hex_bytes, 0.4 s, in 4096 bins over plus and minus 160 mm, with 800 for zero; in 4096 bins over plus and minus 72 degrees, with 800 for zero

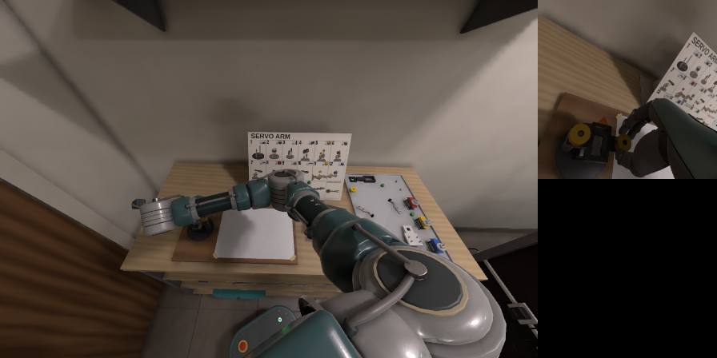R -238 579 305, -1 100 0, 35 0 94, 19, tips 14 30 124, 23 63 126, 6 65 126, -10 43 55, -22 42 51. Base. Head -29 50. Camera 702, 0 77 64, 100 0 0

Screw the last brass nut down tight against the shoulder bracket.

8008037E27FA7FD526C1B7EF77B81B80B856814801859818800800800800800800800800800800800
